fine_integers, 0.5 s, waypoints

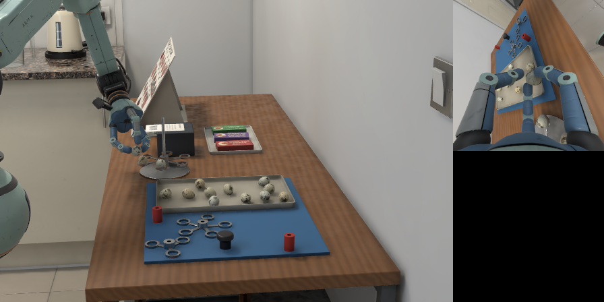R 376 -5 123, -17 -85 -49, 1 50 -87, 22, tips 0 -17 145, 18 9 146, -18 9 146. Base. Camera -391 -1524 637, 54 79 -30, 82 -57 -1
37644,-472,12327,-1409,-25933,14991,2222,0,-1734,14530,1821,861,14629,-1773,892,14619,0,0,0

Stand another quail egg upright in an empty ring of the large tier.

42302,12257,10755,4971,-25063,22521,722,0,-1735,14527,1419,787,14451,-1303,798,14464,-35,-5,1
